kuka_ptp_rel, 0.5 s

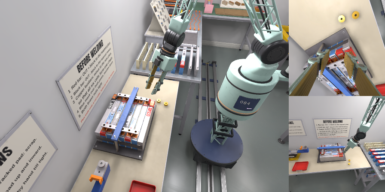R joints 76 34 135 -51 -13 15, 243 -620 182, 26 -29 -92, 64 76 -6, 50. Torso joints 224. Camera 1043 -472 904, -70 -17 -70, -24 97 0

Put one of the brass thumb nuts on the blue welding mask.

PTP_REL {A1 -0.83, A2 3.85, A3 -0.69, A4 22.09, A5 9.93, A6 -9.24}
